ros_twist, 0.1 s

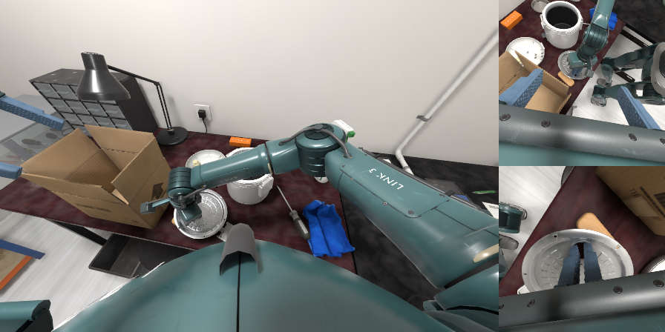R 365 192 76, 12 26 -96, 78 58 25, 8. L 334 337 407, 13 -69 -71, -98 -18 -1, 110. Base. Head -2 47. Camera 109 -3 580, 68 -3 -74, -4 -100 0

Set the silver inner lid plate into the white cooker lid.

right_twist: {linear: {x: -0.001, y: -0.003, z: 0.025}, angular: {x: 0.00, y: 0.00, z: 0.00}}
right_gripper: {position: 0.013}
left_twist: {linear: {x: 0.000, y: 0.000, z: 0.000}, angular: {x: 0.00, y: 0.00, z: 0.00}}
left_gripper: {position: 0.110}
cmd_vel: {linear: {x: 0.000, y: 0.000}, angular: {z: 0.00}}
head: {pan: 0.00, tilt: 0.00}
